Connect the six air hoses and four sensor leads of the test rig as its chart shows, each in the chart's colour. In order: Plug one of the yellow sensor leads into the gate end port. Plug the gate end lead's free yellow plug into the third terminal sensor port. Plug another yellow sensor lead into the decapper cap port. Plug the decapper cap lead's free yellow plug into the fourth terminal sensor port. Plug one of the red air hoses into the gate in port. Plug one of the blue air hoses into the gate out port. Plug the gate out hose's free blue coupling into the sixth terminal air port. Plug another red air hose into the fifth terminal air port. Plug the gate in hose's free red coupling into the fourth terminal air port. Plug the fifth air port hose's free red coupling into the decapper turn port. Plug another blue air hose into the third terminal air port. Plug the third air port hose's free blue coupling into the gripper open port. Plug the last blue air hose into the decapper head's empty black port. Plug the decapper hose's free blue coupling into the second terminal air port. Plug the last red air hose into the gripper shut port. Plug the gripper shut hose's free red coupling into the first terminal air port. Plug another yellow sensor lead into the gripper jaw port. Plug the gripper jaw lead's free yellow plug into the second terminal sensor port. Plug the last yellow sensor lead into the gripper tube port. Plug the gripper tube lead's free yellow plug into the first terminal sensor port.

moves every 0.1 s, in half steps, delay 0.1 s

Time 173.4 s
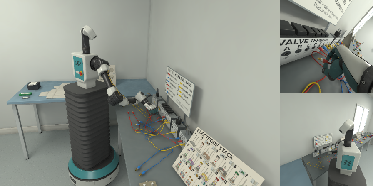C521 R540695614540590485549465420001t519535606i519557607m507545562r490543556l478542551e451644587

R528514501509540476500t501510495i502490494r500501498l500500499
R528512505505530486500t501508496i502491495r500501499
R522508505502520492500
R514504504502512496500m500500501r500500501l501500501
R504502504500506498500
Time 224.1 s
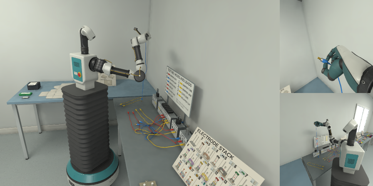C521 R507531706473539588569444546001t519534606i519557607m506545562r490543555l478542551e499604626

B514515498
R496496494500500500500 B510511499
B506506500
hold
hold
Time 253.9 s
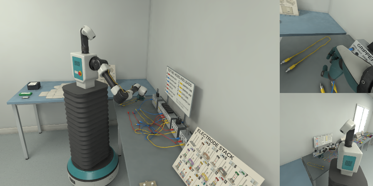C521 R498690685461590516538500593013t517527606i518567608m506543575r490540566l479539559e464637588

B486484501
B483480501
B481477500
B479475501
B477472501
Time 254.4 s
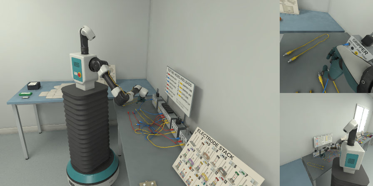C521 R501690673460590516538500593013t517527606i518567608m506543575r490540566l479539559e467637574

B475470501
B473468501
B472467501
B471466501
B471465501
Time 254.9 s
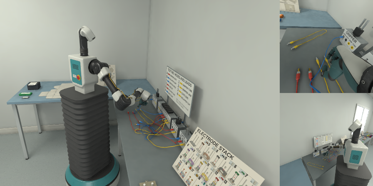C521 R505690652460590516537500593013t517527606i518567608m506543575r490540566l479539559e471637554

B470465502
B471466502
B472466501
B473467501
B474469501
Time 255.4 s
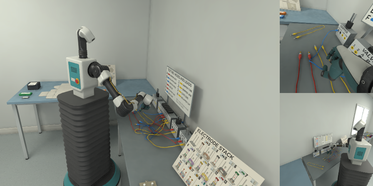C521 R509690630460590516537500593013t517527606i518567608m506543575r490540566l479539559e476637531

B476471501
B477473501
B480476501
B482479501
B484481501
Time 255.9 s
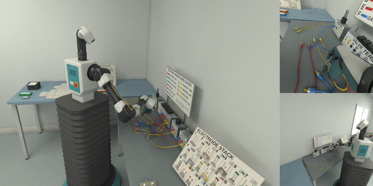C521 R513690612460590516537500593013t517527606i518567608m506543575r490540566l479539559e480637514

B488485501
B491489500
B494493500
hold
hold
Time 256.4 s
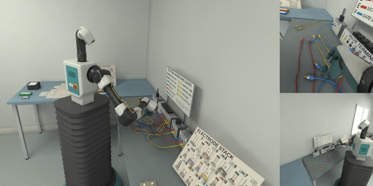C521 R514690604460590516536500593013t517527606i518567608m506543575r490540566l479539559e482637508

hold
hold
hold
hold
hold
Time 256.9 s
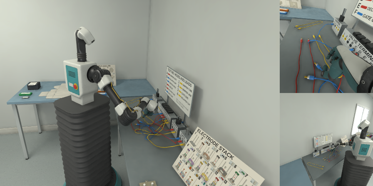C521 R514690605460590515536500593013t517527606i518567608m506543575r490540566l479539559e482637508

hold
hold
R494508504
R488520504
R480534505500498500500
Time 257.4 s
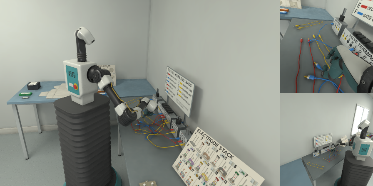C521 R514692605460590515536500593013t517527606i518567608m506543575r490540566l479539559e480639509

R476544505
R476548507
R478550507500498498500
R484546505
R492540502
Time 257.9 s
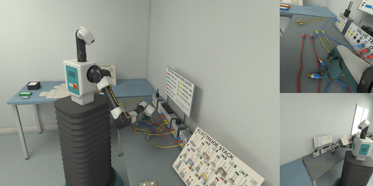C521 R509704606460591515535500594013t517527606i518567608m506543575r490540566l479539559e471649514

R496530502
R498522502
R498514500
hold
Rt499505500i500495499
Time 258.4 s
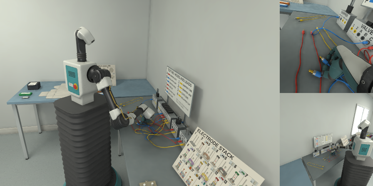C521 R509708606461591514534500594012t519528606i518567608m506543575r490540566l479539559e469652516

Ri500495500
R496506500i501495500
Ri501495500
R496502500500500500500i501495500
Rt500499501i499500500
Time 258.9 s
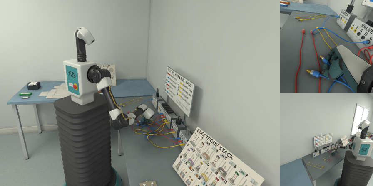C521 R509709606461591515535500594004t517532606i519560608m507543575r490540566l479539559e469652516

Rt501506497i501492496m500500498r500500499l500500499
Rt502515493i503484491m500500497r500500497l500500497
R498502500t503521488i505479487m500500497l501500497
Rt502521489m500500497r500500497
Ri504481488m500500497r500500497l501501497
